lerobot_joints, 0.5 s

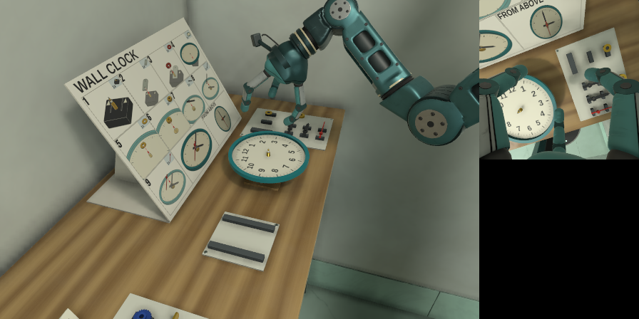R joints -30 29 98 39 -88 120, 502 333 971, 27 22 -94, 14 -97 -19, 96, tips 0 -62 153, 45 26 152, -47 27 153. Torso joints 688. Base. Camera -207 576 1354, 79 -19 -58, -24 -97 -2
{"j1.pos": -30.0, "j2.pos": 29.4, "j3.pos": 98.0, "j4.pos": 38.9, "j5.pos": -88.2, "j6.pos": 119.8, "grip.pos": 65, "thumb_x.pos": 0.0, "thumb_y.pos": -62.0, "thumb_z.pos": 152.7, "index_x.pos": 45.3, "index_y.pos": 26.2, "index_z.pos": 152.3, "middle_x.pos": -46.9, "middle_y.pos": 27.1, "middle_z.pos": 152.7, "t1.pos": 687.9, "forward.pos": 0.0, "left.pos": 0.0, "turn_left.pos": 0.0}

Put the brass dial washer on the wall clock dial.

{"j1.pos": -25.1, "j2.pos": 42.0, "j3.pos": 73.9, "j4.pos": 27.3, "j5.pos": -74.5, "j6.pos": 138.0, "grip.pos": 38, "thumb_x.pos": 0.0, "thumb_y.pos": -44.2, "thumb_z.pos": 150.2, "index_x.pos": 24.5, "index_y.pos": 14.2, "index_z.pos": 136.4, "middle_x.pos": -27.4, "middle_y.pos": 15.6, "middle_z.pos": 137.2, "t1.pos": 687.9, "forward.pos": -0.2, "left.pos": 0.0, "turn_left.pos": 0.0}
